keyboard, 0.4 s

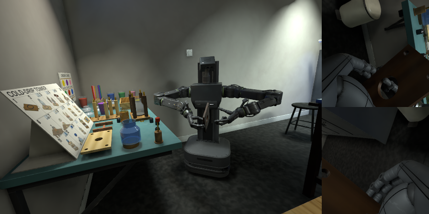R 235 330 837, 86 14 -49, -46 64 -62, 23, tips 12 14 104, 20 50 105, 5 50 106, -9 36 47, -18 35 43. L 330 285 859, -87 -12 47, 43 -64 63, 81, tips 13 11 103, 20 -89 104, 5 -90 105, -8 -34 55, -18 -33 50. Base. Camera 1032, -2 24 97, 100 7 0

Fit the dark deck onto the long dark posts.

R> x15 L> a12 r2 w7 x21 thumb 0 -14 2 index 0 18 1 middle 0 15 0
